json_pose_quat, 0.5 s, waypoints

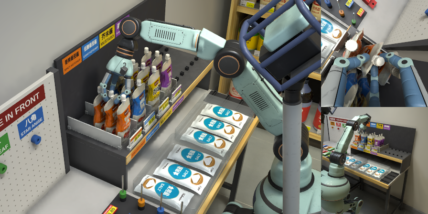R 567 225 328, 4 50 -87, 99 6 8, 24, tips 0 -20 147, 17 10 147, -18 10 147. Base. Camera -116 1259 1214, 34 -72 -60, -89 -46 4
{"arm": {"position": [0.567, 0.225, 0.328], "rotation": [0.161, -0.653, -0.711, -0.204], "gripper": 0.024, "thumb": [0.000, -0.020, 0.147], "index": [0.017, 0.010, 0.147], "middle": [-0.018, 0.010, 0.147]}, "base": [0.000, 0.000, 0.000]}

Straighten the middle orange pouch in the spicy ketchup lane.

{"arm": {"position": [0.562, 0.227, 0.347], "gripper": 0.034, "thumb": [0.000, -0.025, 0.147], "index": [0.021, 0.013, 0.147], "middle": [-0.022, 0.013, 0.147]}}
